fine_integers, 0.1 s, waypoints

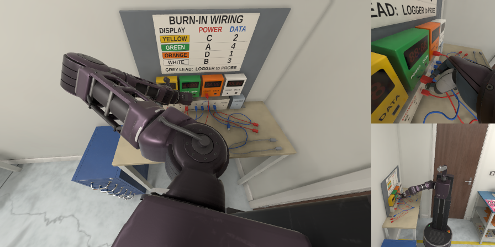R 177 -599 142, 17 -59 -79, -96 -28 0, 5, tips 12 27 105, 13 51 106, 5 38 52, -9 36 47, -18 36 43. Base. Head -78 52. Camera 67 -76 606, 13 -60 -79, -98 -21 0
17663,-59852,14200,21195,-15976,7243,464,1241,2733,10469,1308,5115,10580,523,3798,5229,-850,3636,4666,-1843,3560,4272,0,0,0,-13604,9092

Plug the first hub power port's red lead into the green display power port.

17889,-60320,14223,21359,-15864,7243,0,1487,3877,10118,1511,3985,10130,519,3807,5234,-857,3651,4632,-1812,3565,4288,10,-17,7,-13526,9083
